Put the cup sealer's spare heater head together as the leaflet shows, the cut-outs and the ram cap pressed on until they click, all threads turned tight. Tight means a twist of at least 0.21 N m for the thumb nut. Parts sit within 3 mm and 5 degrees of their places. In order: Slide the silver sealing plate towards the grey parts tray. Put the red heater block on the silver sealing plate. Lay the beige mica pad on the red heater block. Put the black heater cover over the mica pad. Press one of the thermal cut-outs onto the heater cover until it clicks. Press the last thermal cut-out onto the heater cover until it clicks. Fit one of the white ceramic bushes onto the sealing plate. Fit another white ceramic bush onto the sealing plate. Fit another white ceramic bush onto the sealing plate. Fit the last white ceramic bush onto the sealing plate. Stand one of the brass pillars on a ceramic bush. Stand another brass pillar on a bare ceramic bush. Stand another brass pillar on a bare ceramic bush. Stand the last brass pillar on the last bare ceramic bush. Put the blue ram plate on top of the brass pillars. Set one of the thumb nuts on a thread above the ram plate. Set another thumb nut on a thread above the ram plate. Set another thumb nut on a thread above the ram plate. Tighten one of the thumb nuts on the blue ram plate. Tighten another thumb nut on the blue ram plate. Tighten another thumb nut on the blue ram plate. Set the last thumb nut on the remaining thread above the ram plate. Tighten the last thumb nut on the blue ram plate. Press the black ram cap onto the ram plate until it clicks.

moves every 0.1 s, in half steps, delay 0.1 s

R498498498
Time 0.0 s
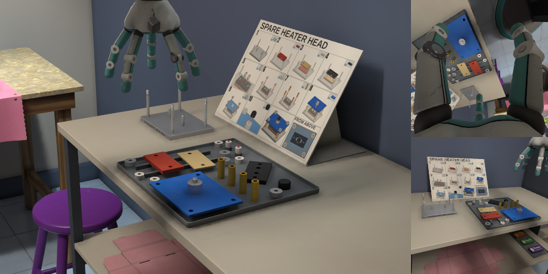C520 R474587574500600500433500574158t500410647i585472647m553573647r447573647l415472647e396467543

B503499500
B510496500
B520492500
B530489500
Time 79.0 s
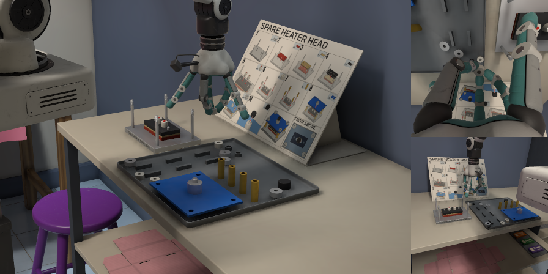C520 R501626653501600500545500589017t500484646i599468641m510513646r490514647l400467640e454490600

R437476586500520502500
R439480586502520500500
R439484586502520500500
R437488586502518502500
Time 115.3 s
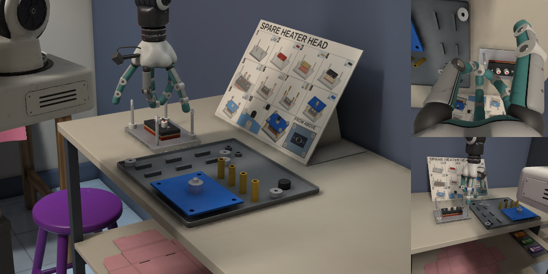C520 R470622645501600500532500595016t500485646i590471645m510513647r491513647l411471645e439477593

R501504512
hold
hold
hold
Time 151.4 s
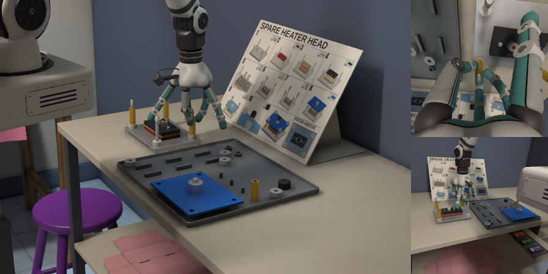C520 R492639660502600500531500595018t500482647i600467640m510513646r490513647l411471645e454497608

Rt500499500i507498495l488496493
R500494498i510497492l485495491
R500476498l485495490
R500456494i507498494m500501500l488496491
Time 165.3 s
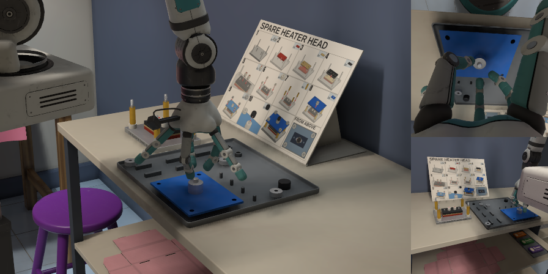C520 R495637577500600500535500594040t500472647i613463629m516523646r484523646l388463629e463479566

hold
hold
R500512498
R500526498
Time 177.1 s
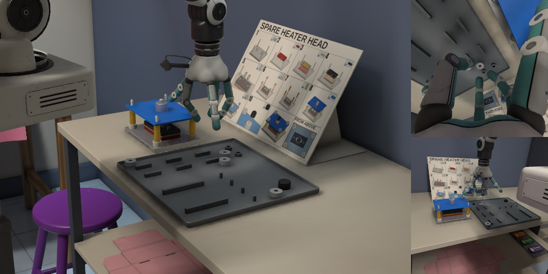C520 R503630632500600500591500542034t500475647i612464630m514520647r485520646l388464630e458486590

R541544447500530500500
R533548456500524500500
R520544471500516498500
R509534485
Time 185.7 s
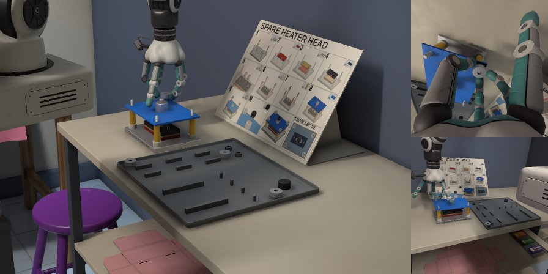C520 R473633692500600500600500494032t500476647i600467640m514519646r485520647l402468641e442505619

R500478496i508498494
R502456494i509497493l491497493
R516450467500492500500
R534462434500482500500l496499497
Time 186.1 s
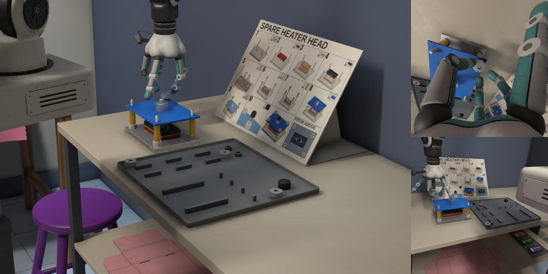C520 R474626689500600500600500496033t500476647i609464632m514520646r485520647l394465635e442499616

R549478411500478500500i504499497l496499496
R552490403500476500500l496499496
R552500401500474500500
R552504401498474500500l493498494
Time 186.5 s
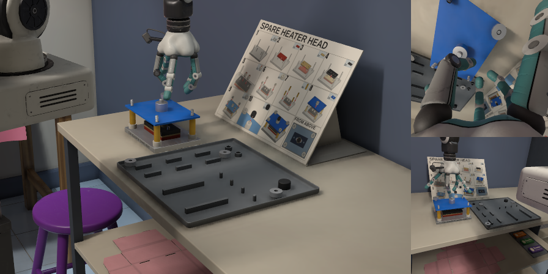C520 R486624670500600501599500514033t500476647i612464630m514520646r485520647l392465634e447491606

R552506401498474500500
R554506401500474500500l496499496
R554510401500474500500l497499497
R552510401500474500500
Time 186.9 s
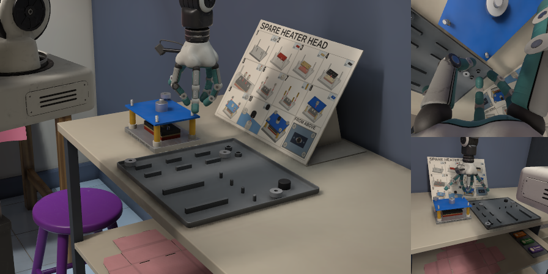C520 R498626649500600501594500533033t500476647i613464629m514520646r485520647l389464631e453487597

R552512401498474498500l498499498
R552514401498474498500l497499497
R552514403500476500500l498499498
R552514403500476500500
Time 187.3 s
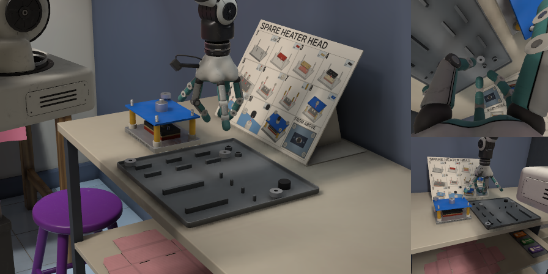C520 R509629629500600501586500550033t500476647i613464629m514520646r485520647l388464630e460486588

R554516403500474498500
R552518401498474498500
R550520401498474500500
R550520403498474500500
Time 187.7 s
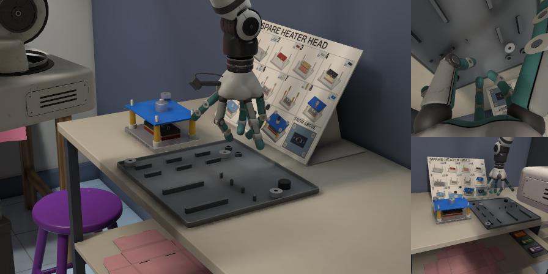C520 R521633608500600500575500566033t500476647i613464629m514520646r485520647l387463629e469488579

R552522405500476498500
R550522405500476498500
R545524413498478500500
R540524424498480500500
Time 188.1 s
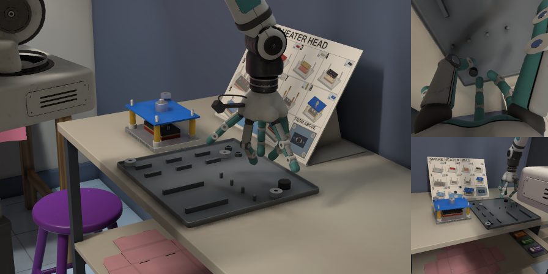C520 R533638589499600500562500579033t500476647i613464629m514520646r485520647l387463629e477492570

R531524444500484498500
R518522465500490498500
R507512484
hold
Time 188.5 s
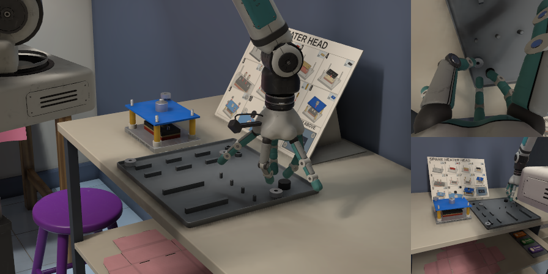C520 R538643580500600500555500583033t500476647i613464629m514520646r485520647l387463629e481496566

hold
hold
hold
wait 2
R500512498500494500500
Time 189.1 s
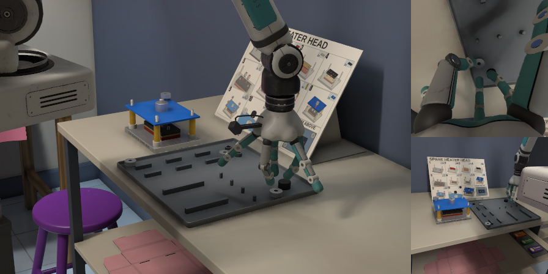C520 R538643580500600500555500583033t500476647i613464629m514520646r485520647l387463629e481496566

R502524498500490500500
R500528498
R498524498500498500500
R498522498
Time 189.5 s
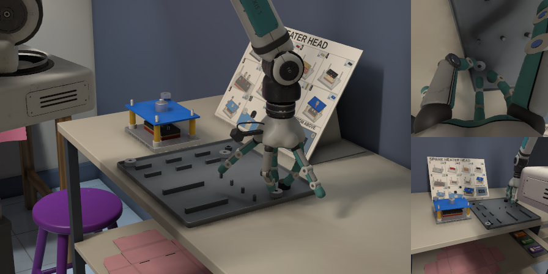C520 R538648580500600500552500586033t500476647i613464629m514520646r485520647l387463629e484500567

R498520500
R500512500
hold
hold
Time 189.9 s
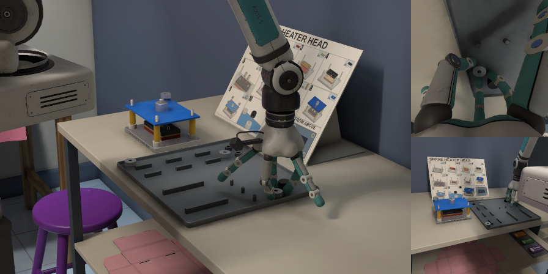C520 R538651580500600500551500586033t500476647i613464629m514520646r485520647l387463629e485502567

hold
Rt500504500m498497500r502497500
Rt500505500m497496500r503496500
Rt500505500r503496500
Rt500505500m497496500r503496500
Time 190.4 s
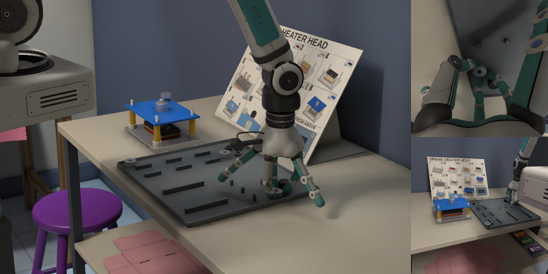C520 R538651580500600500551500586026t500480647i613464629m512517647r488517647l387463629e485502567

Rt500500499m500499500r503496500
Rt500504497i499500501m498497498r502498498l501500501
Rt500508495i495501504m496494496r503496496l503501503
Ri494502505r503497497l507502506
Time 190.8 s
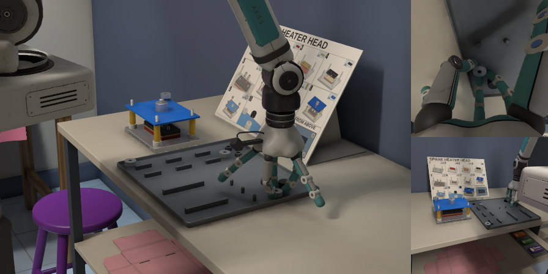C520 R538651580500600500551500586023t500481646i612464630m512516647r489515646l388463630e485502567

R496494500t500507497i494502505l508503507
R494486500i494502505
R486478507i494502505r503496498l506502505
R471472516i494502504l506502505
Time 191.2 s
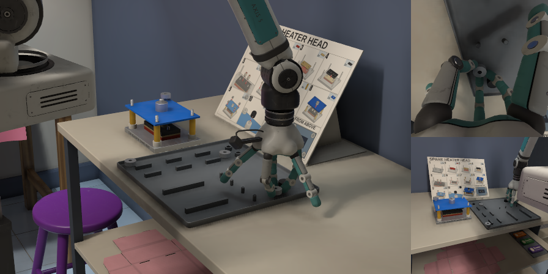C520 R537649581500600500551500586023t500481646i604466636m512516646r489515646l396466637e484500567

R450468531i494502504
R432464544i494502504
R423462553i493502504
R419462559i493502504
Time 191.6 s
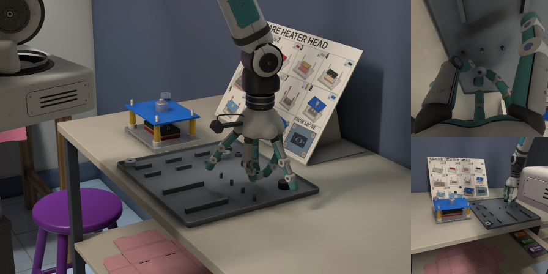C520 R524642589500600500551500586023t500481646i597469641m512516646r489515646l400468640e475491572

R418462563t500507497i493502504m496494497
R418464565t500508496i494502503m496493496r504495497
R420464567t500509496m495492496r505494497
R424466569
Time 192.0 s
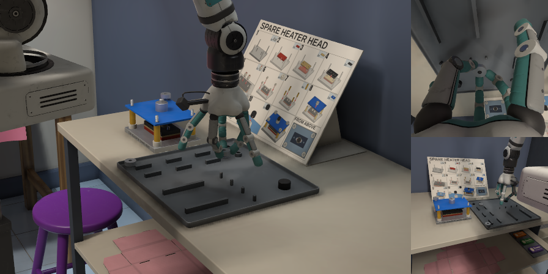C520 R506634603501600500552500586022t500481646i590471645m512516646r489515646l400468640e463483578

R426468572
R426468574
R430468578
R433470580
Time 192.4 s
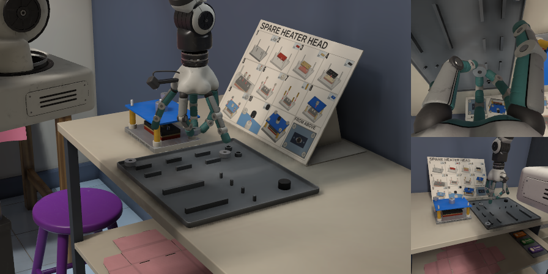C520 R490628619501600500551500586022t500481646i589471645m512516646r489515646l400468640e451478584

R435472582
R439474584
R443478582
R450484575
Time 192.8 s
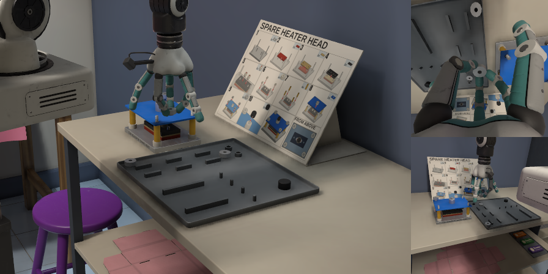C520 R476623637501600499551500586022t500481646i589471645m512516646r489515646l400468640e442477589

R461492560
R474502542
R485504523t500506498m497494497r503497498
R494502508
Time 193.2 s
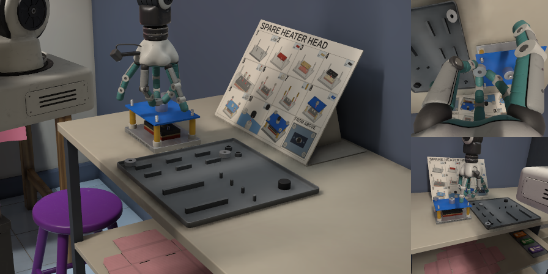C520 R470623647500600500551500586022t500481647i589471645m512516646r489515646l400468640e439478594

Rt500506497
Rm496495497
hold
hold
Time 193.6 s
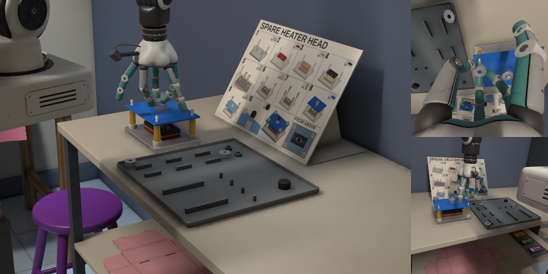C520 R470623647500600500551500586022t500481647i589471645m512516646r489515646l400468640e439478594

hold
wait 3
R500512496
R500526496
R500526498
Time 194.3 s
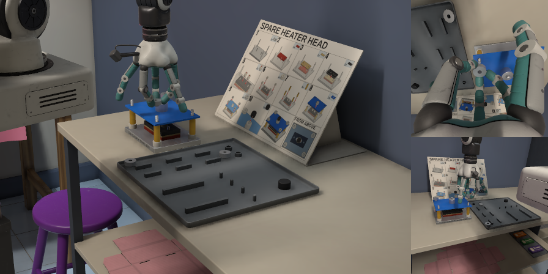C520 R470625647500600500551500586023t500481647i589471645m512516646r489515646l400468640e440480596

R500518498
R500514498
R500514496
R500512496
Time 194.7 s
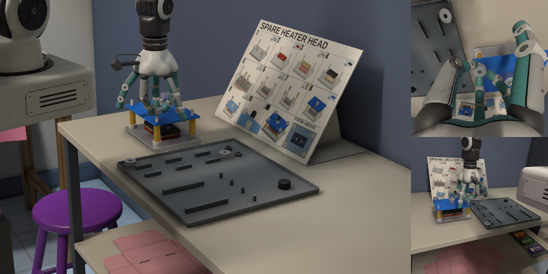C520 R470629647500600500551500586023t500481647i589471645m512516646r489515646l400468640e441482598

R500512498
R500516498t500508496m496494496
R502516496t500509496r503497498
R500508496t500507496
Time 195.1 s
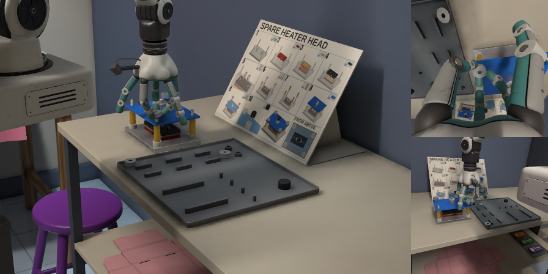C520 R470632647500600500551500586023t500481646i589471645m511516646r489515646l400468640e443484600

Rr504496497
hold
Rt500505498r505495497
Rt500504498m497494497r504496497
Rt500501499m499498499r501499499
Rt500500499m500501500r500501500
Rt500499500r500501500
Rm501501500r500501500
Rt500499500r499501500
